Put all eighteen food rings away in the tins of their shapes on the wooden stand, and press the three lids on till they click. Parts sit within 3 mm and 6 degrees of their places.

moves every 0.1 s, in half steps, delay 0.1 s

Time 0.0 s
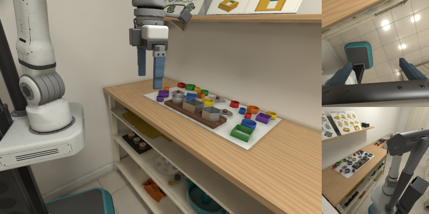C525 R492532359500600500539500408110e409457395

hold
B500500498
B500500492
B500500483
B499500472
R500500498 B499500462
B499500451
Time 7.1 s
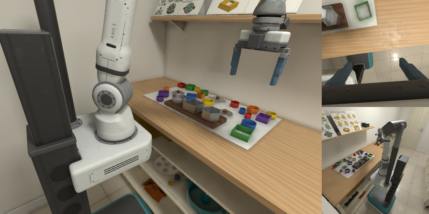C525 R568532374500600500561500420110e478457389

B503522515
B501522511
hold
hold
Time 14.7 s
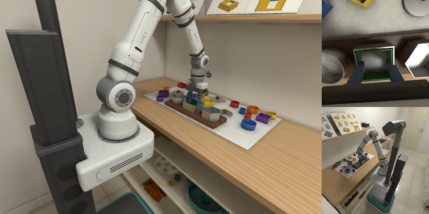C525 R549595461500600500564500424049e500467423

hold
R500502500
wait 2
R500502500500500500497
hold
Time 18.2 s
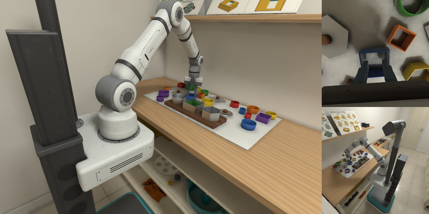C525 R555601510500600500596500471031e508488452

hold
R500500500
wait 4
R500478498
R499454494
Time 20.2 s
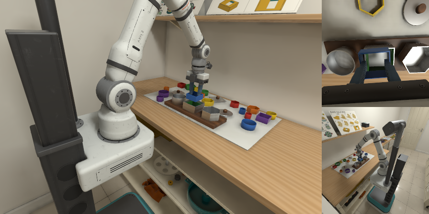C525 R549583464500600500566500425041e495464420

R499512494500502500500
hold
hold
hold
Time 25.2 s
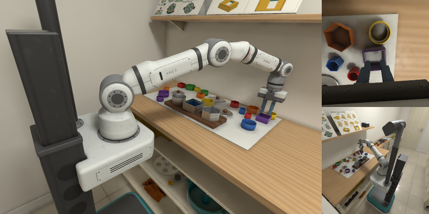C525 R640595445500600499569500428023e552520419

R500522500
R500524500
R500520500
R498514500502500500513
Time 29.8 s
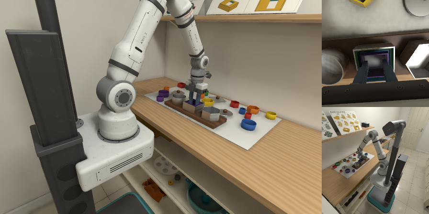C525 R549594461500600500565500424032e500467423

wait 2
R500500500
hold
R500500500500500500497
hold
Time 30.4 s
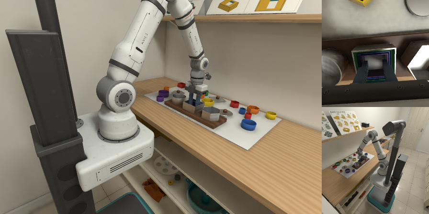C525 R549596461500600500565500424032e501468424

R500500500500500500497
hold
R500496500500500500487
R500478500
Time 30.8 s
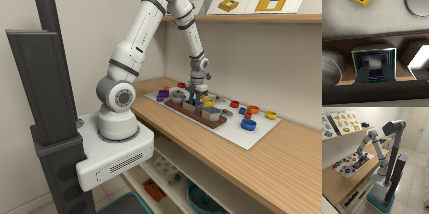C525 R549597461500600500565500424027e501468424

R501458504
R500446529
R498446558502500498500
R497458586504500497500
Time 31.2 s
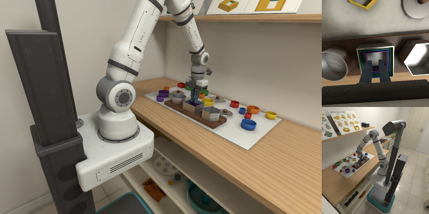C525 R549589464500600500565500424014e497466422

R498472600504500497500
R498486609503500495500
R499494613505500495500
R497496613505498495500
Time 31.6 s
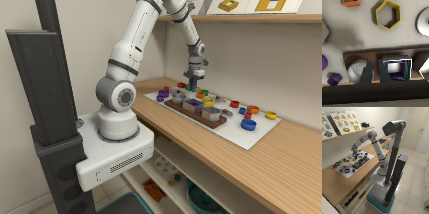C525 R549582485503600502565500424014e496468429

R498498611505498495500
R498500611505500495500
R496500611507500494500
R497500613
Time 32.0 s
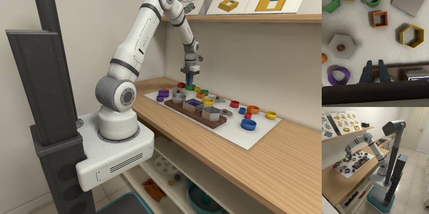C525 R548581509507600505565499424014e497475442

R498500611505500495500
R498502611507500494500
R498502611507498494500
R498506611505498495500
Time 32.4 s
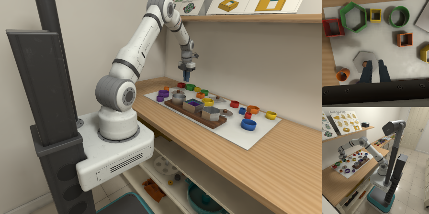C525 R547582534510599509565500424014e499486456

R498510611
R498518609
R499526604
R499538584
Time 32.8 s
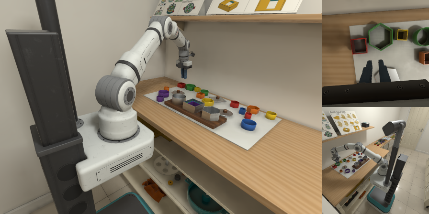C525 R547584558512599510566500425014e500504471

R498546560
R500540531
R502530510
R500512502
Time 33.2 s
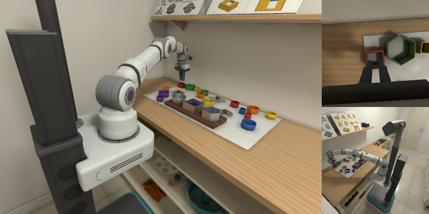C525 R546593571512599510566500425014e501526481

hold
hold
hold
hold
R500500500
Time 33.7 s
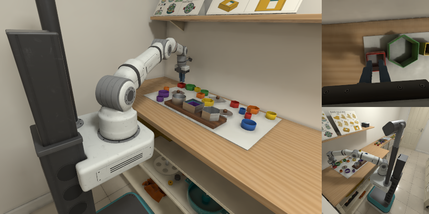C525 R546595572512599511566500425014e501526481

R500504498
R501510496502498500500
R501518496
R499526496
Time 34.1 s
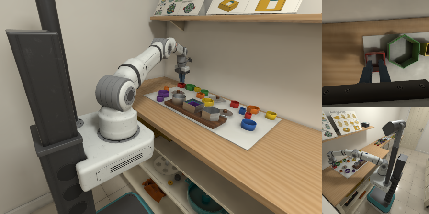C525 R547596571513598512567501425014e502525481

R500526498
R500518500
R500510500500500500513
R500506500
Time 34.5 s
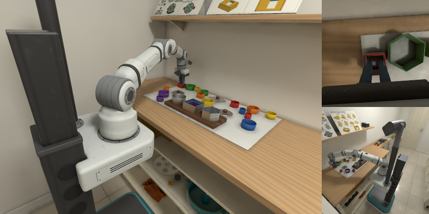C525 R547601571512599512567501425014e502526481

hold
R500500500
hold
hold
hold
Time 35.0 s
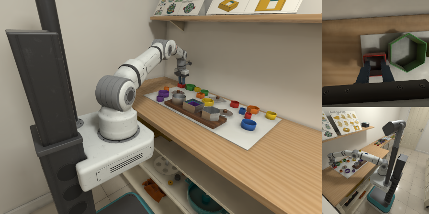C525 R547602571512599512567501425024e502527481

hold
R500476500
R501450496
R500424478
R501414455
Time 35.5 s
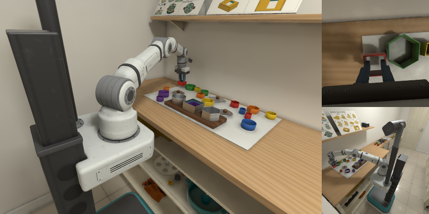C525 R547595570512599512567501425024e502524480

R502422430
R502442410
R501462398498502500500
R502474391
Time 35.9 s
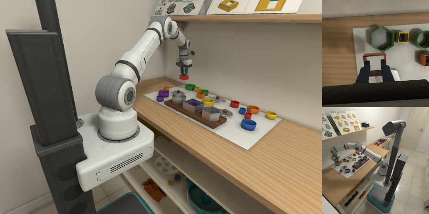C525 R547580554513598512566501425024e500501469

R501486387
R501494387
R501498387
R504498389
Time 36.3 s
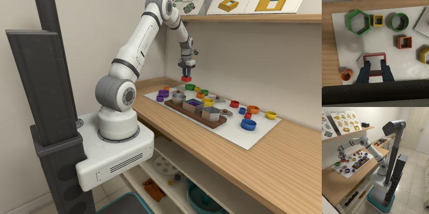C525 R548577530513598512566500425024e497482453

R502498389
R501500387
R501500387498502500500
R504498389
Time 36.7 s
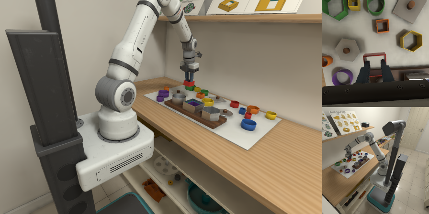C525 R548577508513598512566500425024e494471438

R504500389
R502504389
R502506389
R503510393
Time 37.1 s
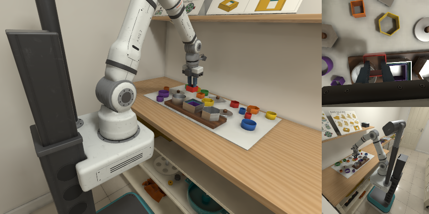C525 R549578481513598512565500424024e491464424

R502520408500502500500
R501526426
R501528457
R501526484
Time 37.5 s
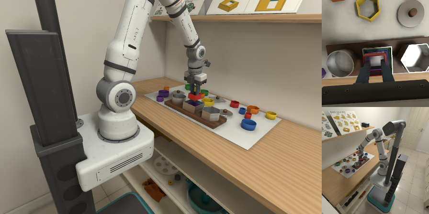C525 R549583462513598512565501424024e489461415

R500516498
hold
hold
hold
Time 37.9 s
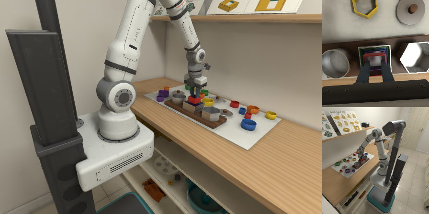C525 R549585462513598512565500424024e490462415

R500510500
R500520500
R500526500500498500500
R500530500
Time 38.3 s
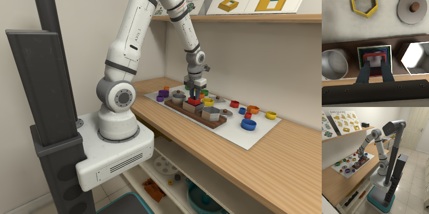C525 R549588462513598511565500424024e492462416

R500534500
R500534500
R500526500
R500514500
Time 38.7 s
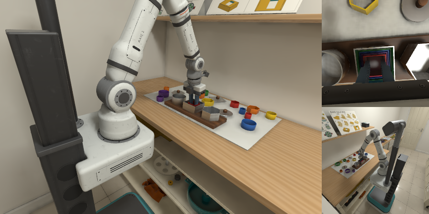C525 R549596462513599511565500424024e496465420

R498506500
hold
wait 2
R500502500500500500497
hold
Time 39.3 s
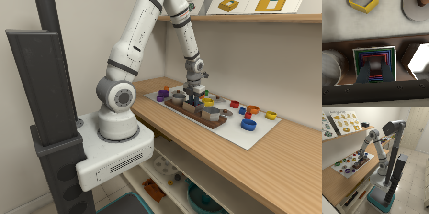C525 R549597462513598512565500424024e497465420

hold
hold
R500488498500500500479
R500470500
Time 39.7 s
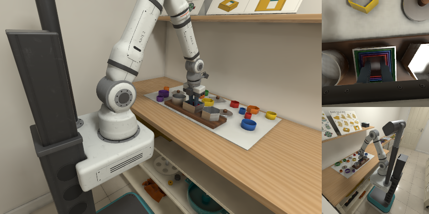C525 R549597462513598512565500424021e497466421

R504458507
R508454521498500500500
R519460543496500503500
R528470568495500505500
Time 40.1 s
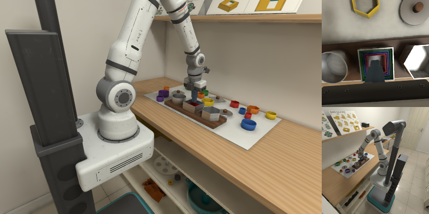C525 R550589464513599511565500424000e493463418

R534482585495500507500
R537492592493498507500
R537496592493498507500
R537498590493498507500
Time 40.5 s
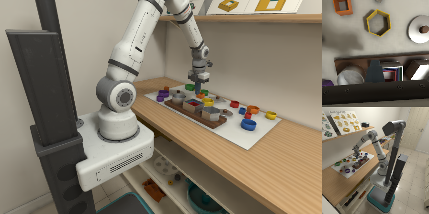C525 R557584481508599507566500425000e499469427

R537502590495498507500
R537506590495500507500
R537512590495500505500
R536518588497498505500
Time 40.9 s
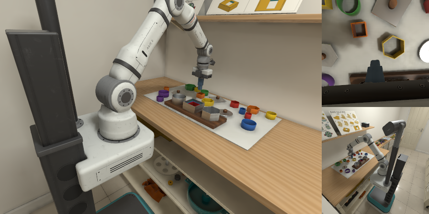C525 R565584501502600502566500425000e508480441

R530528576498498502500
R524536556
R514536536
R505530515
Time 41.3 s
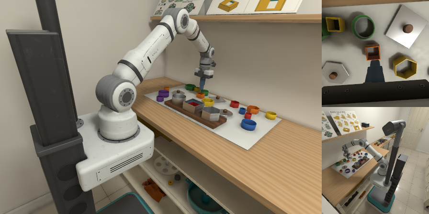C525 R572590517499600499567500426000e515495453

R502520502
hold
R500500500
hold
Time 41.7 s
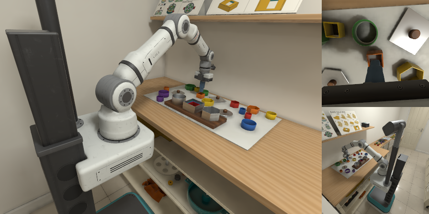C525 R573595519500600500567500426000e517499455

hold
R500506498
R500516498
R500524498
R500526500500498500500
